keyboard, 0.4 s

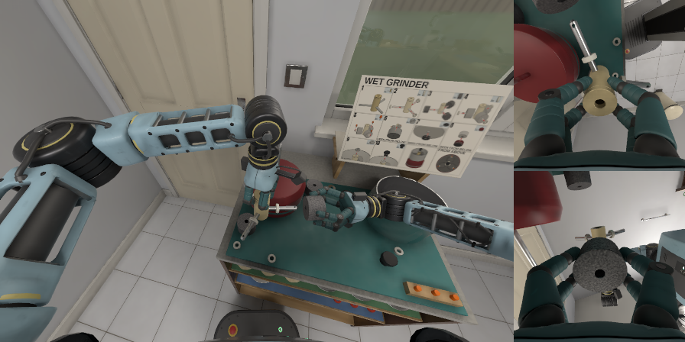R 166 426 254, -100 1 -1, 1 -16 -99, 50, tips 20 -32 130, 19 34 131, -19 35 131, -19 -33 131. L 12 373 253, 0 100 0, -39 0 -92, 18, tips 19 18 130, 19 -17 130, -19 -16 130, -19 16 130. Base. Camera 1443, 0 73 68, 100 0 0

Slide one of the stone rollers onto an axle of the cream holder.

R> x15 thumb -1 -1 1 index 1 0 0 middle 1 0 0 L> x15
